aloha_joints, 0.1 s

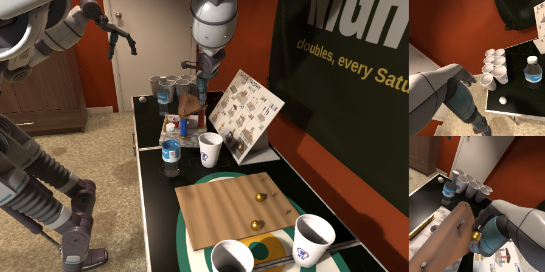R joints 137 2 -145 100 63 2 51, 639 167 179, 1 2 -100, 26 97 2, 33, tips 21 31 153, 34 85 155, 9 85 155. L joints -15 31 62 143 48 -90 22, 314 582 284, 2 2 -100, -87 -50 -3, 119, tips 21 14 152, 30 -130 154, 6 -130 154. Torso joints 476. Base. Camera 333 -846 624, 26 81 -52, 96 -28 5
[-0.261, 0.546, 1.077, 2.496, 0.829, -1.571, 0.379, 1.00, 0.021, 0.014, 0.152, 0.030, -0.130, 0.154, 0.006, -0.130, 0.154, 2.386, 0.037, -2.533, 1.741, 1.099, 0.038, 0.883, 0.28, 0.021, 0.031, 0.153, 0.034, 0.085, 0.155, 0.009, 0.085, 0.155, 0.476, 0.000, 0.000, 0.000]

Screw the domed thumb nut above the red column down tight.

[-0.260, 0.546, 1.077, 2.498, 0.830, -1.572, 0.381, 1.00, 0.021, 0.014, 0.152, 0.030, -0.130, 0.154, 0.006, -0.130, 0.154, 2.400, 0.019, -2.554, 1.737, 1.110, 0.062, 0.896, 0.28, 0.021, 0.031, 0.153, 0.034, 0.085, 0.155, 0.009, 0.085, 0.155, 0.476, 0.000, 0.000, 0.000]
